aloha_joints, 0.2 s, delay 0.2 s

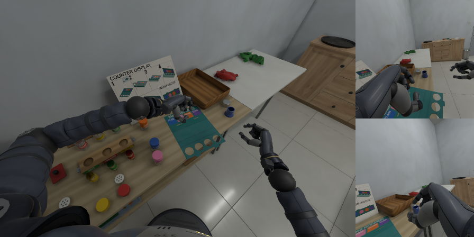R joints -17 31 -4 118 -12 -8 87, 513 -232 170, 69 59 -43, 71 -43 55, 11, tips 15 28 123, 16 65 124, 7 44 74, -10 40 66, -21 39 59. L joints 52 46 -62 124 40 -45 65, 498 16 253, 8 -59 -80, -90 30 -32, 12, tips 18 -28 106, 18 -66 107, 6 -43 74, -10 -40 66, -21 -39 59. Torso joints 749. Base. Camera 127 11 656, 64 10 -76, 15 -99 0
[0.903, 0.804, -1.075, 2.160, 0.702, -0.780, 1.136, 0.13, 0.018, -0.028, 0.106, 0.018, -0.066, 0.107, 0.006, -0.043, 0.074, -0.010, -0.040, 0.066, -0.021, -0.039, 0.059, -0.289, 0.549, -0.074, 2.056, -0.213, -0.140, 1.510, 0.12, 0.015, 0.028, 0.123, 0.016, 0.065, 0.124, 0.007, 0.044, 0.074, -0.010, 0.040, 0.066, -0.021, 0.039, 0.059, 0.749, 0.000, 0.000, 0.000]

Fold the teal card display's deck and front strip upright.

[0.990, 0.725, -1.242, 2.059, 0.777, -0.827, 0.876, 0.13, 0.018, -0.027, 0.106, 0.018, -0.067, 0.107, 0.006, -0.043, 0.075, -0.010, -0.041, 0.066, -0.021, -0.039, 0.059, -0.294, 0.684, -0.166, 2.113, -0.285, -0.126, 1.402, 0.17, 0.014, 0.024, 0.124, 0.015, 0.069, 0.125, 0.007, 0.044, 0.075, -0.010, 0.040, 0.067, -0.021, 0.039, 0.060, 0.749, 0.000, 0.000, 0.000]
